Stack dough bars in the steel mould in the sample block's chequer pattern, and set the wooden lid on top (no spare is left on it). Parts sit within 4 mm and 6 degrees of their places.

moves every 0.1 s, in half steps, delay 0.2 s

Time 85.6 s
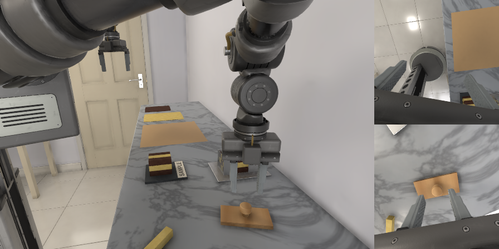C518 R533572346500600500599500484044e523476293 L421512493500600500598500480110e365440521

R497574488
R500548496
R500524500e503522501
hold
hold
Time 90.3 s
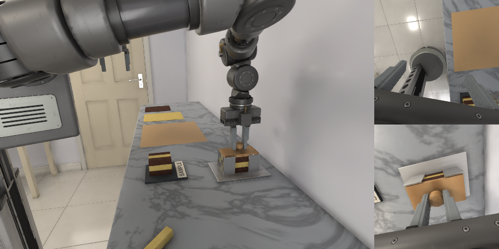C518 R541570398500600500599500515024e530477343 L421512493500600500598500480110e365440521

hold
hold
R500488500
R500464500
R494436496500500500526
R485412489e486438482
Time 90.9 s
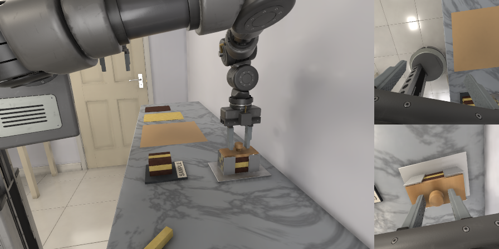C518 R541569398500600500599500515043e530476343 L421512493500600500598500480110e365440521

R470404480e478418472
R453410469e476420462
R441428459e480438450
R437448456
R446468463
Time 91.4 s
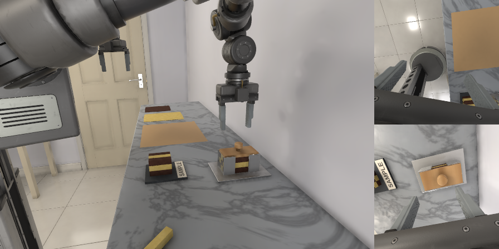C518 R536550394501600500599499515069e526461337 L421512493500600500598500480110e365440521

R462484476e491480478
R480494489e492484490
R492498497
hold
R500500500
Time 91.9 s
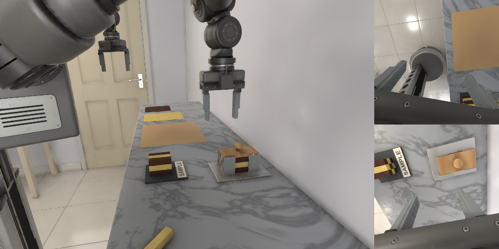C518 R525542387501600500599499515069e523454328 L421512492500600500598500480110e365440521

hold
hold
hold
hold
hold
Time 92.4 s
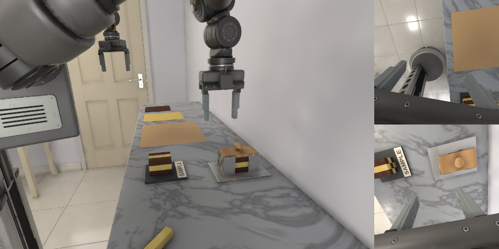C518 R524542387500600500599500515069e523453328 L421512493500600500598500480110e365440521

hold
hold
hold
hold
hold
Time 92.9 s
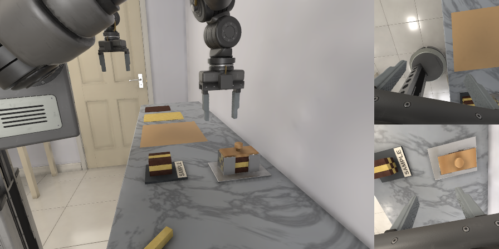C518 R524542387500600500599500515069e523453328 L421512493500600500598500480110e365440521

done
